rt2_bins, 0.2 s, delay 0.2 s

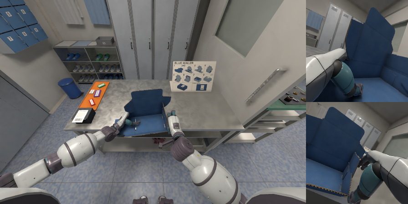R 499 -118 902, 53 1 -85, 85 -5 53, 100, tips 21 -2 153, 30 119 155, 6 118 154. L 592 118 833, 27 -85 -46, -90 -6 -42, 75, tips 21 -22 151, 31 -111 156, 5 -125 152. Base. Head 0 48. Camera 124 0 1532, 67 0 -74, 0 -100 0

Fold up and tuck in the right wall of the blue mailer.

0 128 128 128 128 128 128 38 128 127 128 128 128 128 128 128 128 129 127 130 141 132 117 82 128 128 128 127 123 127 128 128 128 128 128 128 128 128
